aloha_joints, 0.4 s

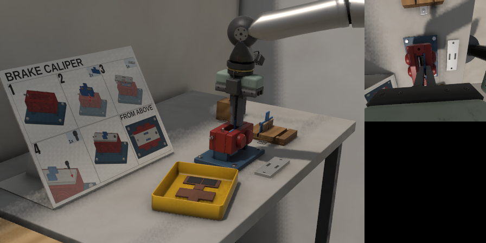R joints 64 41 73 97 -41 74 -73, 530 -127 105, 0 0 -100, -100 -1 0, 5. Torso joints 420. Camera -61 1075 524, 51 -81 -31, -84 -54 4
[1.113, 0.712, 1.281, 1.693, -0.711, 1.287, -1.269, 0.05, 0.420]

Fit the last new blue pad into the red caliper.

[1.119, 0.698, 1.292, 1.679, -0.695, 1.306, -1.278, 0.13, 0.420]
